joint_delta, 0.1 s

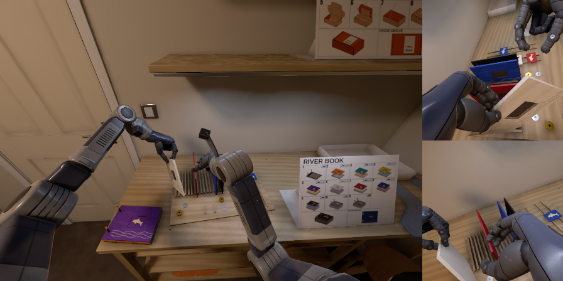R joints -10 38 -16 112 0 -99 83, 526 -4 271, 31 67 -67, 81 -55 -17, 29, tips 15 25 124, 24 69 125, 6 68 125, -10 41 66, -21 39 60. L joints 23 82 -60 45 98 -88 -39, 606 115 240, -25 -10 -96, -43 90 2, 1, tips 15 -40 124, 24 -55 125, 6 -56 125, -10 -42 56, -22 -42 51. Torso joints 606. Base. Camera 123 -9 665, 82 -9 -57, -11 -99 0

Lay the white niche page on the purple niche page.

R495491509510498512527499t500500500m500500500r500500500l501500500 L505495504491500503578499t502482493i498510496m499508496r500500500l501500500 B500500500
